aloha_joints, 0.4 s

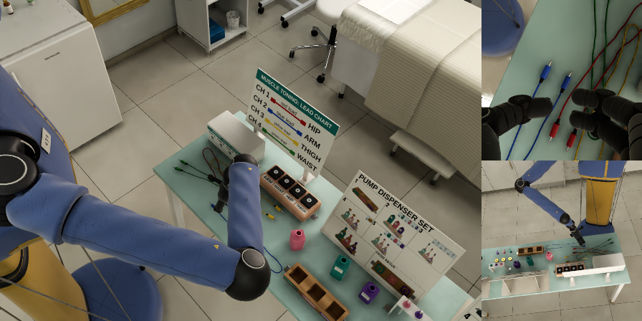R joints 72 39 -101 107 -55 -11 111, 642 -77 905, -2 31 -95, 76 62 18, 21, tips 0 -22 159, 15 21 160, -15 21 160. Torso joints 930. Base. Camera 344 -920 2337, 24 55 -80, 92 -39 0
[1.250, 0.687, -1.769, 1.860, -0.968, -0.191, 1.929, 0.13, 0.000, -0.022, 0.159, 0.015, 0.021, 0.160, -0.015, 0.021, 0.160, 0.930, 0.000, 0.000, 0.000]

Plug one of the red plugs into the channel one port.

[1.316, 0.611, -1.822, 1.846, -1.074, -0.233, 2.125, 0.13, 0.000, -0.023, 0.158, 0.015, 0.021, 0.160, -0.015, 0.021, 0.160, 0.930, 0.000, 0.000, 0.000]
